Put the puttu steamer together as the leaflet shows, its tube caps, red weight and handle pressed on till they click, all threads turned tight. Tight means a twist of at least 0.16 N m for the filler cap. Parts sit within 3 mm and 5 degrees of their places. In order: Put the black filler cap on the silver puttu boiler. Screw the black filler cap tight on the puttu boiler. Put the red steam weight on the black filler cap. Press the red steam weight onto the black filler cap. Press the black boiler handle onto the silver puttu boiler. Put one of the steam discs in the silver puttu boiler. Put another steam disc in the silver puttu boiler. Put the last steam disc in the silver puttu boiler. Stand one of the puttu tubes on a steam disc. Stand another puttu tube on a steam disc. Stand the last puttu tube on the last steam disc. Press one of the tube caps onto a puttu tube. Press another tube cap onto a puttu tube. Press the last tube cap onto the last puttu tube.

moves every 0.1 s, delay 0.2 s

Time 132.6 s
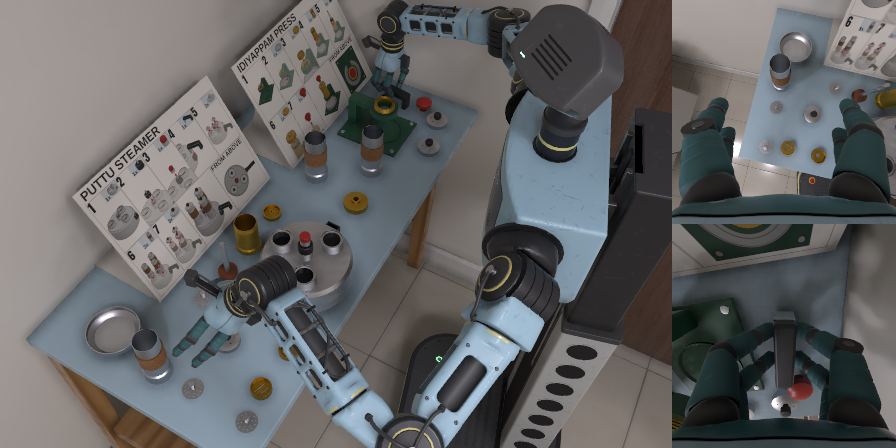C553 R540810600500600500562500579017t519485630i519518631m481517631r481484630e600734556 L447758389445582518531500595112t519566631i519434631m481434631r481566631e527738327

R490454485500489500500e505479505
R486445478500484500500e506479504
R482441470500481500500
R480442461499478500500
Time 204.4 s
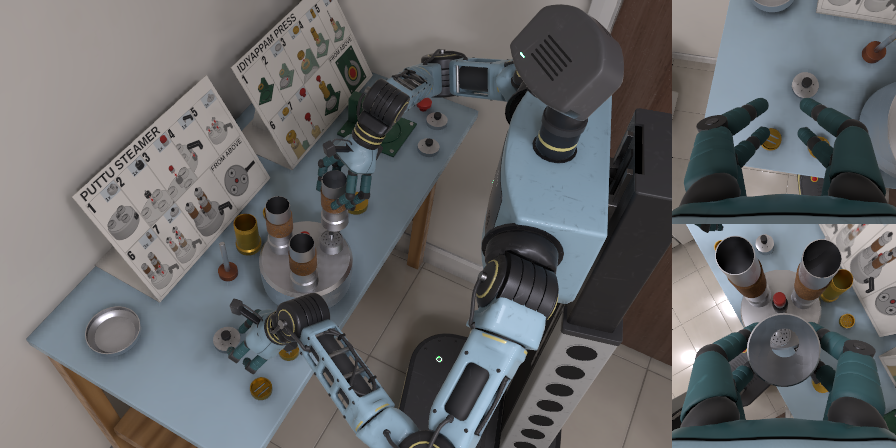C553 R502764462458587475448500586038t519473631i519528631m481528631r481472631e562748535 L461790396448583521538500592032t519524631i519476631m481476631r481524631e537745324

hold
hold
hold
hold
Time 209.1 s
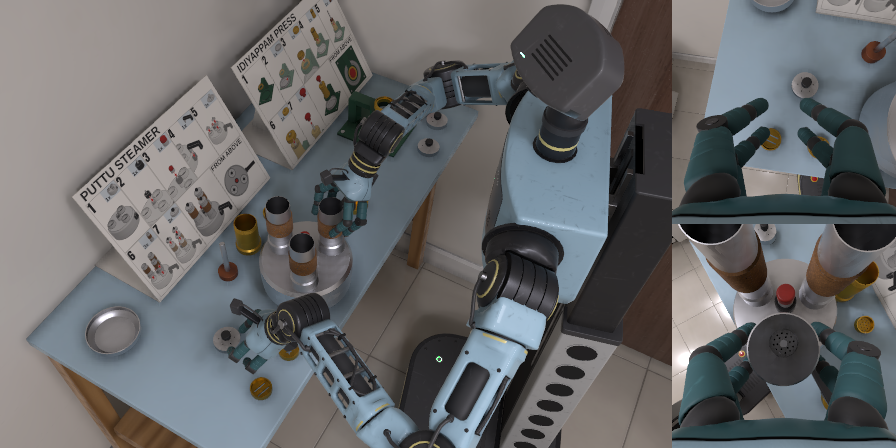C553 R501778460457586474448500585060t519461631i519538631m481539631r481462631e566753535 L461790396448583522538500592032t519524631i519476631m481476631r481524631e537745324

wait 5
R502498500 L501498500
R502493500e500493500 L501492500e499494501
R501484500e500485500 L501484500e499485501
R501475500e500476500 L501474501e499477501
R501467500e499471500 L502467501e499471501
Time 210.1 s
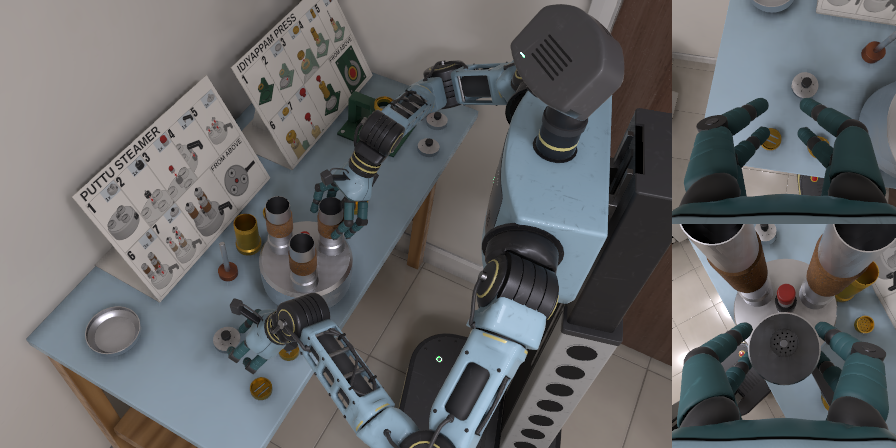C553 R501777460457586474448500585064t519460631i519540631m481540631r481460631e566751535 L461789396448583522538500592032t519524631i519476631m481476631r481524631e537743324

R501464500e499468500 L501464501e499469500
R501464501e499468500 L501465500e499469500
R501467501e500469500 L501467500e499470500
R501468501e500470500 L501468500e499471500
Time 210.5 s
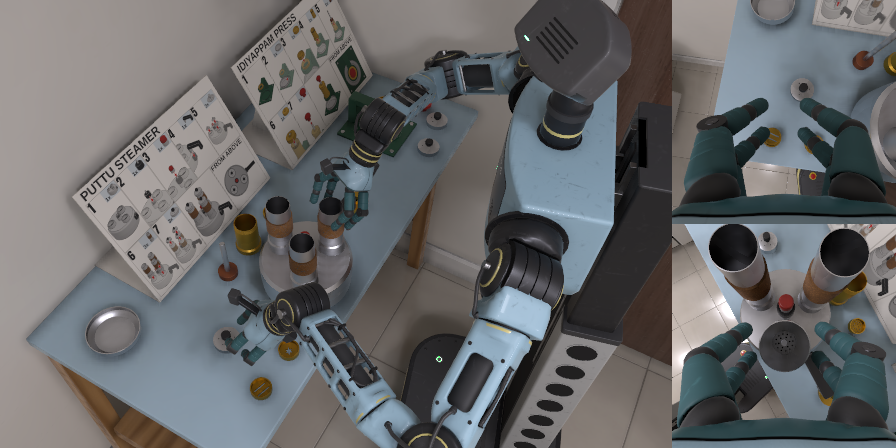C553 R501768460457586474448500585064t519460631i519540631m481540631r481460631e566742535 L461780396448583522538500592032t519524631i519476631m481476631r481524631e536734324

R501470500e500471500 L501470500e500471501
R501472500e501471500 L501472500e500472501
R501478500e503472501 L502477500e501474501
R501486500 Le500482501
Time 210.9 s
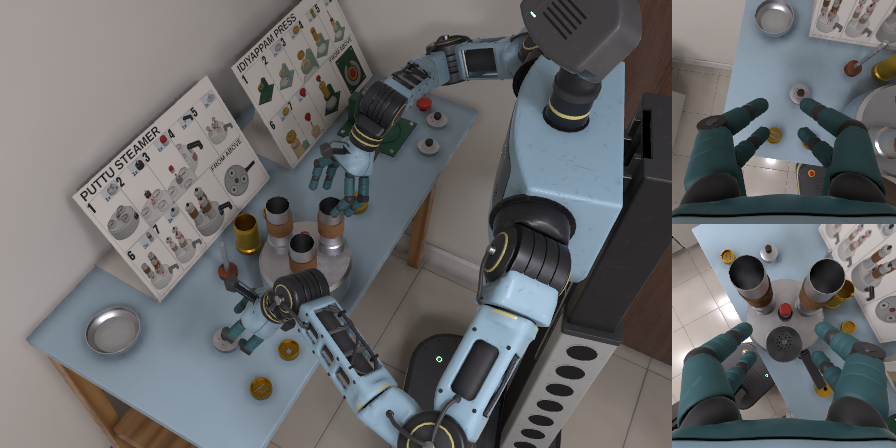C553 R501758460457586474448500585064t519460631i519540631m481540631r481460631e565733535 L461770396448583522538500592032t519524631i519476631m481476631r481524631e536725324

hold
R502497501 L501497501
hold
hold
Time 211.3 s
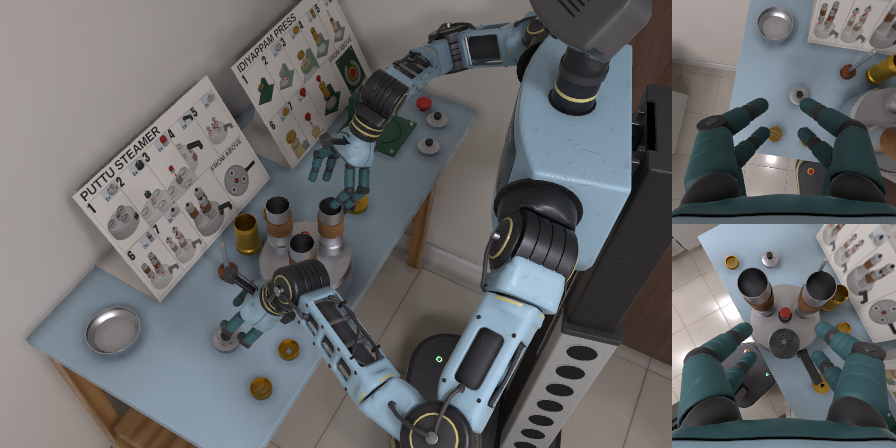C553 R501754460457586474448500585064t519460631i519540631m481540631r481460631e566728535 L461766396448583521538500592032t519524631i519476631m481476631r481524631e537720324

hold
hold
R501499499499500500500
R499497497496501501500e503505497
R497495495493503502500e507513494
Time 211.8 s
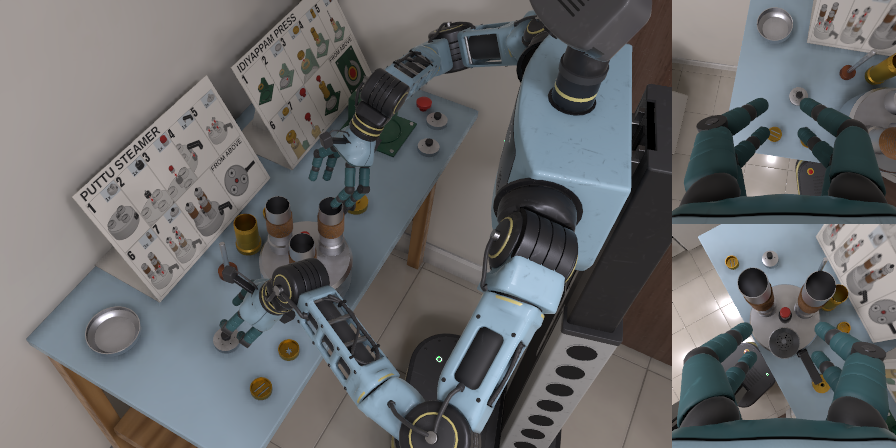C553 R501753460457586474448500585064t519460631i519540631m481540631r481460631e566728535 L461766396448583522538500592032t519524631i519476631m481476631r481524631e537720324

R494492493489505504500e513521489
R491489494485508505500e519529485
R487488499481512506500e526535480
R484490510478517506500e535541476
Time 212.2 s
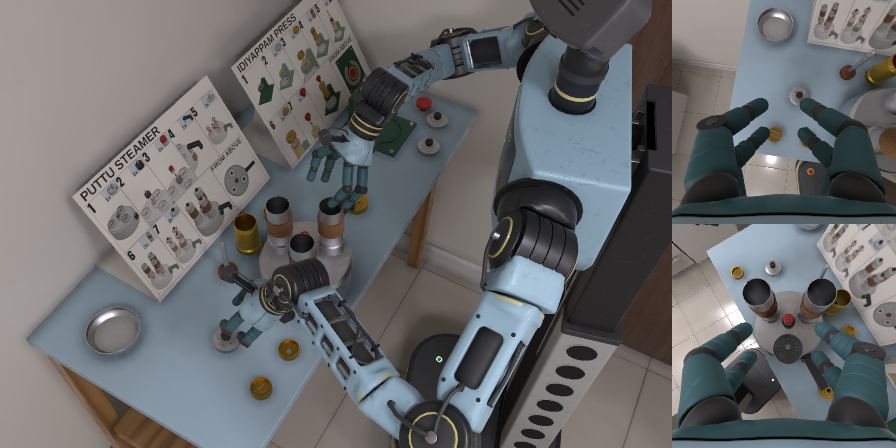C553 R499751458453582468452507587064t519460631i519540631m481540631r481460631e569733532 L461765396448583522538500592032t519524631i519476631m481476631r481524631e537720324

R483495524477523506500e545543471
R483504543478529505500e555543466
R488517565480535503500e565540462
R499533586484540501500e574534459
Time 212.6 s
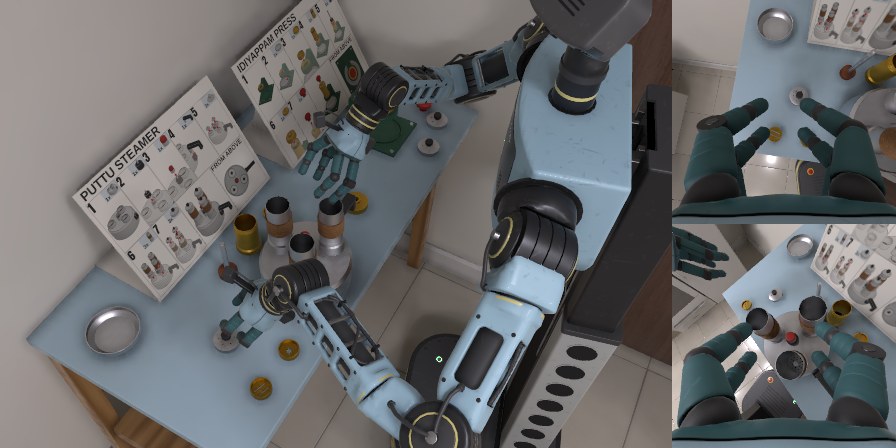C553 R494749463441570460469526591064t519460631i519540631m481540631r481460631e581746524 L461765396448583522538500592032t519524631i519476631m481476631r481524631e537720324

R515550605490544497500e581526457
R537564619496546493500e584516456
R561574626502547489500e585505455
R585577626507545485500e583495456
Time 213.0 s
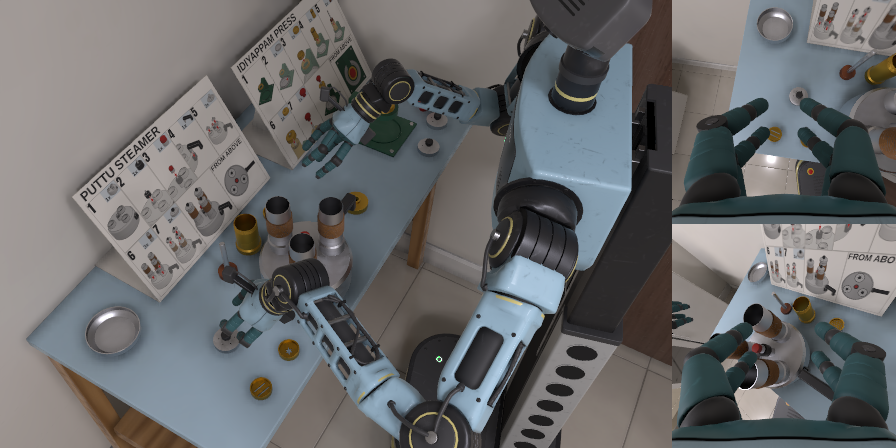C553 R495760491428566477509541591064t519460631i519540631m481540631r481460631e604755512 L461765396448583522538500592032t519524631i519476631m481476631r481524631e537720324

R604573620512542482500e578485458
R617563609515537479500e570479461
R620550595517532478500 L501499500
R613535578516526479500
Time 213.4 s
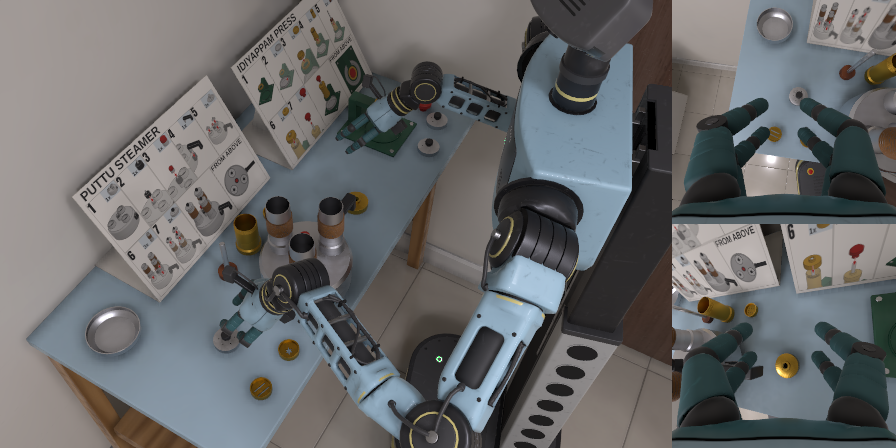C553 R523783529438577513554530579064t519460631i519540631m481541631r481460631e629752499 L461765396448583522538500592032t519524631i519476631m481476631r481524631e537720324

R597522560515520482500
R575512542511514486500
R549506526508509490500
hold
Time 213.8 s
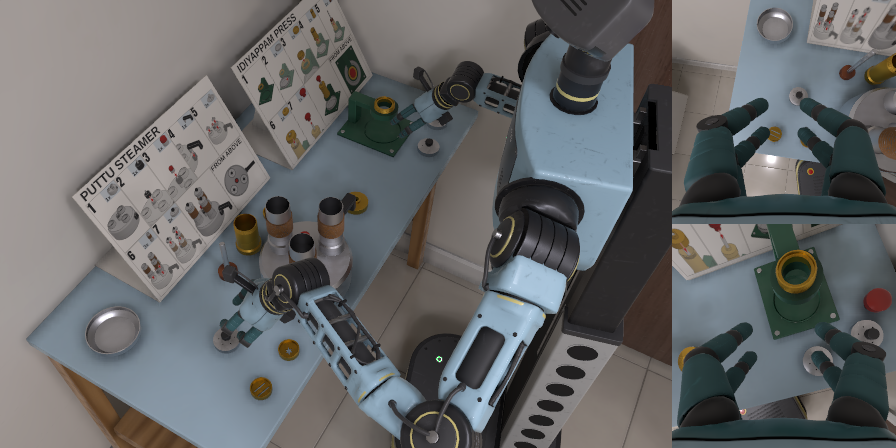C553 R555793551460584537574506567064t519460631i519540631m481541631r481460631e643745491 L461765396448583522538500592032t519524631i519476631m481476631r481524631e537720324

R511501506
hold
hold
hold
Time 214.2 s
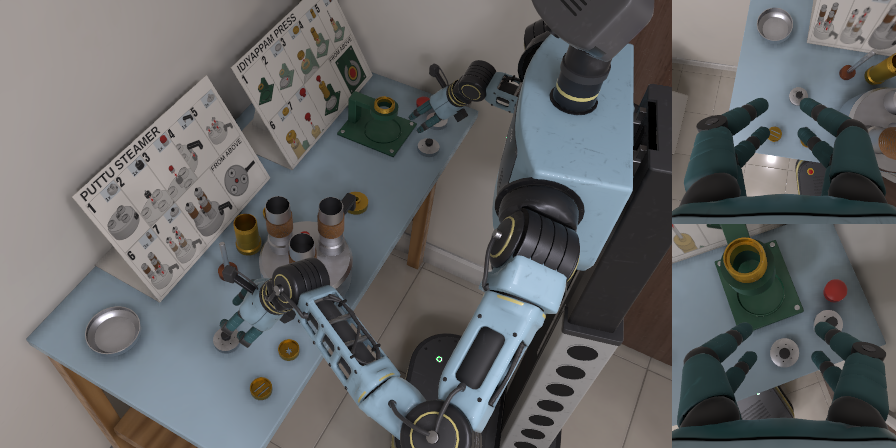C553 R562793554466584542577500564064t519460631i519540631m481541631r481460631e645743490 L461765396448583522538500592032t519524631i519476631m481476631r481524631e537720324

hold
hold
R501500499
R500500499
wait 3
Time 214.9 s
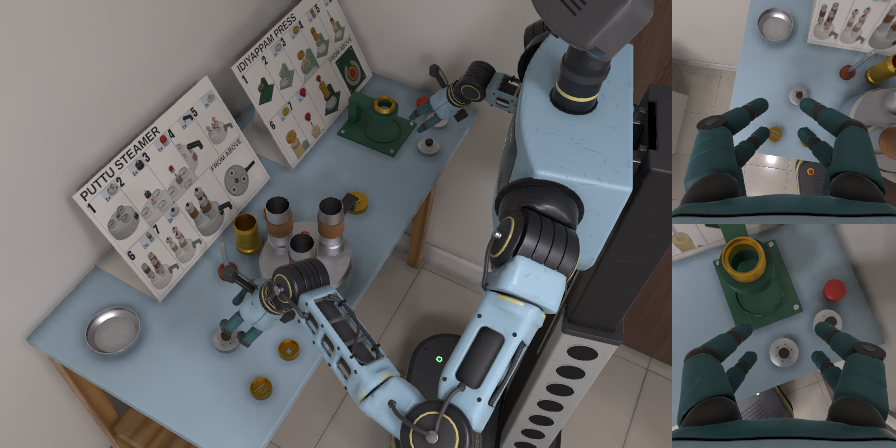C553 R561793554466584542577500563064t519460631i519540631m481541631r481460631e645743490 L461765396448583522538500592032t519524631i519476631m481476631r481524631e537720324

R501508500t500504500i500497500m500496500r500504500
R501517500t500512500i500488500m500488500r500512500
R501528499t500512500m500488500r500512500
R501534499500500501500t500511500i500488500m500488500r500512500
R501534499t500504500i500494499m500494499r500506499e495504497
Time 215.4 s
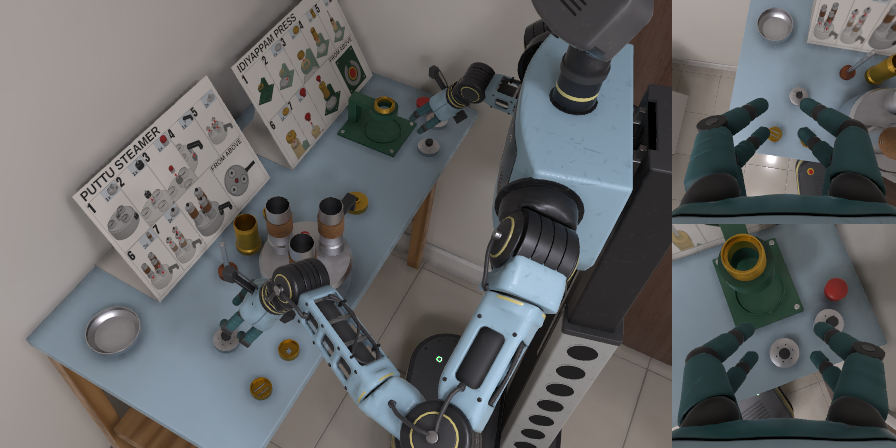C553 R561796554466584542577500563052t519467631i519534631m481535631r481466631e644744489 L461765396448583522538500592032t519524631i519476631m481476631r481524631e537720324

R501530499t500511498i500483496m500483496r500517496e495503499
R501524500t500505500i500495500m500495500r500505500
R501519500i500496501m500497501r500503501
R501512500t500502501i500498502m500499502r500501502
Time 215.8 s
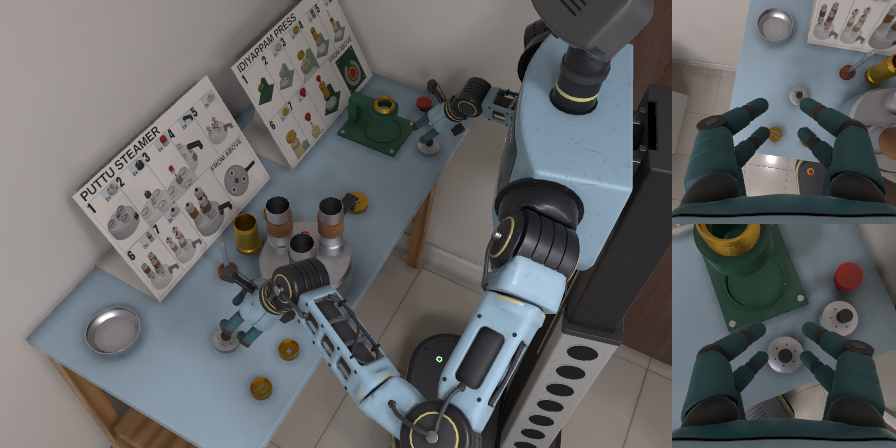C553 R561806554465584542577500563027t519478630i519521630m481521630r481479630e642745488 L461765396448583522538500592032t519524631i519476631m481476631r481524631e537720324

Rt500504501m500497501r500503501
Ri500495500m500495500r500505500
R501501500t500505500i500494500m500495500r500505500
Rt500506500i500494500m500495500r500505500
